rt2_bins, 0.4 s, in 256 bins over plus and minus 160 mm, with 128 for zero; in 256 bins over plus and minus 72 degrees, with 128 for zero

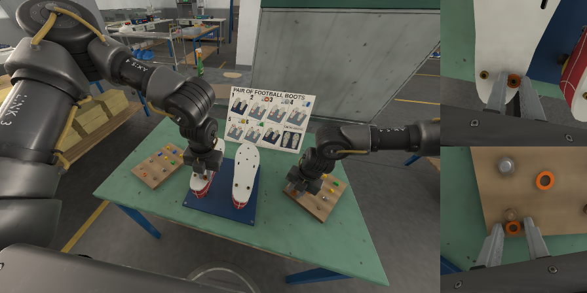R 473 -242 30, 0 0 -100, -51 -86 0, 29. L 406 110 162, 0 0 -100, -10 -99 0, 18. Base. Camera 130 13 595, 70 12 -71, 16 -99 0

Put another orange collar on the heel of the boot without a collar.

0 128 128 128 128 128 128 254 128 128 128 128 128 128 188 128 128 128
